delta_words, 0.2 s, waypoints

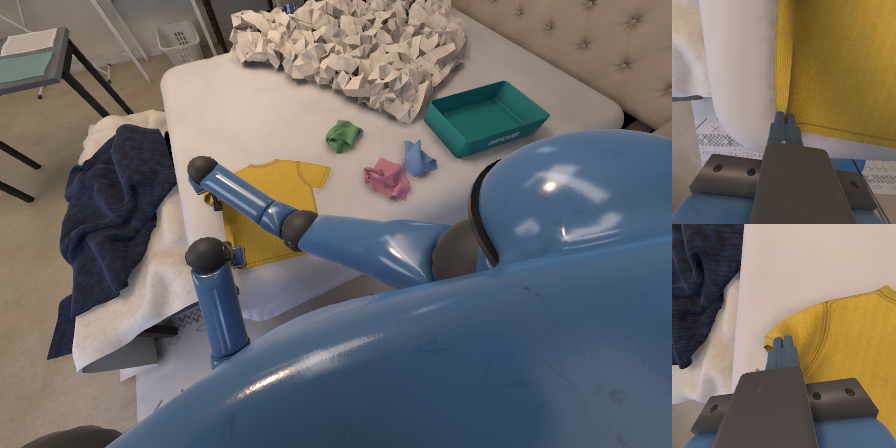R -440 633 490, -42 82 39, 78 11 61, 2. L -309 659 223, -18 95 25, 96 11 25, 3. Base. Camera 691, 0 88 48, 100 0 0

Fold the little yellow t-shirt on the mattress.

R right 30 up 30 away 10 tipnear 2 cw 3 tipleft 2 open 1 L right 12 up 10 away 4 tipleft 2 close 1 B499500500
